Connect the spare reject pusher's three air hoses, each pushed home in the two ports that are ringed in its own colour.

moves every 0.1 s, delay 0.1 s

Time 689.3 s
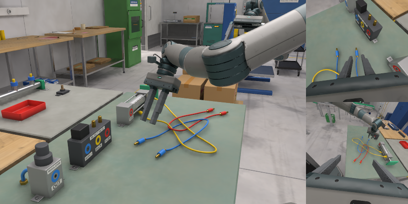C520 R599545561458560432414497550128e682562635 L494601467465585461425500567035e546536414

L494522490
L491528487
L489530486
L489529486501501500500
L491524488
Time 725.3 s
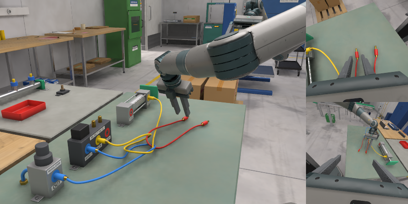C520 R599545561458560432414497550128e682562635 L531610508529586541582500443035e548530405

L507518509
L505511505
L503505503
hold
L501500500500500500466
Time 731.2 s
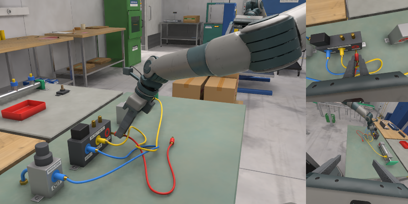C520 R599545561458560432414497550128e682562635 L471606453453587517534501594014e558521383

L484498507501500501500
L484498507
L483498507501500503500
L480498508501500504500
L480497508501500505500
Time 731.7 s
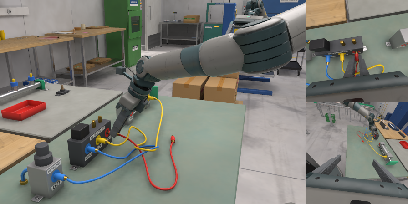C520 R599545561458560432414497550128e682562635 L465606455453587517534500594014e556523387

L479497508502500505500
L479497507
L483497506
L490497504502499504500
L496498501501499503500
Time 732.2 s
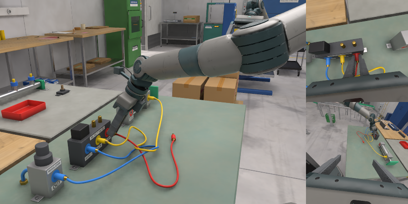C520 R600545561458560432414497550128e682562635 L464606455453587517534501594014e555524389

L501498500501499502500
L504498499500500501500
L505498500
L504498500
hold
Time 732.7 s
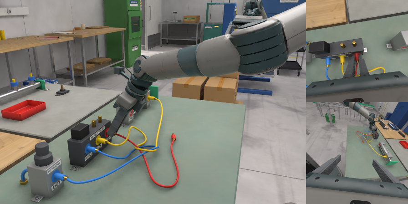C520 R598545561458560432414497550128e682562635 L464606455453587516534501594014e555523388

hold
L503498501501500500520
hold
L501498500
hold
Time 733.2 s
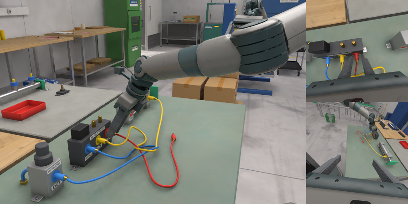C520 R599545561458560432414497550128e682562635 L465606455453587517534500594034e556523387

hold
L502498500
L507491499
L513483498
L520472499500502501500
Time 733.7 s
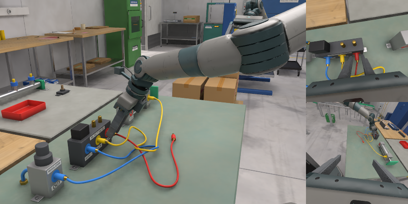C520 R599545561458560432414497550128e682562635 L465605455453587517534500594034e556523387

L526464502500505501500
L531462509499512500500
L535466519500518500500
L534475528500523499500e505487491
L532484533500525500500e501492497
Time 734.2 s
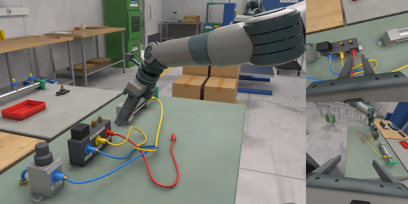C520 R599545561458560432414497550128e682562635 L474594457454586521543501590034e560517380

L531491535500526500500e498495501
L532497532500527500500
L535499525500527500500
L538500515500526499500
L539501503500526499500
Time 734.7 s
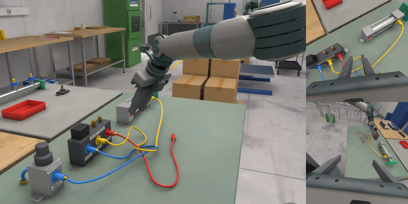C520 R599545561458560432414497550128e682562635 L487590469465586536573501569034e561514378

L539501494500526499500
L538501486500527500500
L536500481501527500500
L535501478501527500500
L535502476501526500500
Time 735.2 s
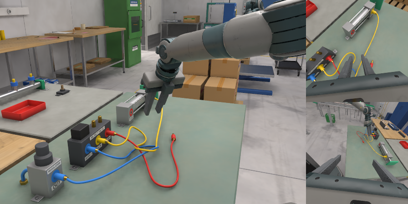C520 R599545561458560432414497550128e682562635 L500591467478587545590501543034e566511372

L536505475500526500500
L536509477500525500500
L534515483500523500500
L528520490500520500500
L520521498500516499500
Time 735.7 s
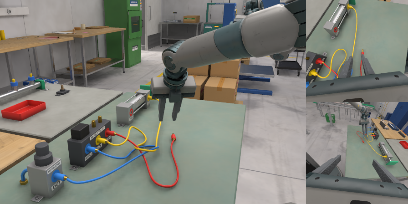C520 R599545561458560432414497550128e682562635 L513594458494586550599501511034e572507366

L513518503500512499500
L507512504
L504506502500504500500
hold
hold
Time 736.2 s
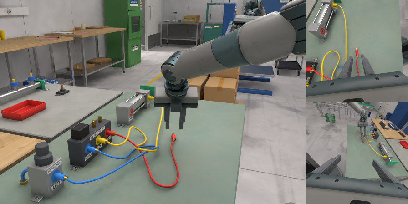C520 R599545561458560432414497550128e682562635 L518601458503586550600500495034e571509367

hold
hold
L501504504499499500500
L501511508
L501521514499498500500
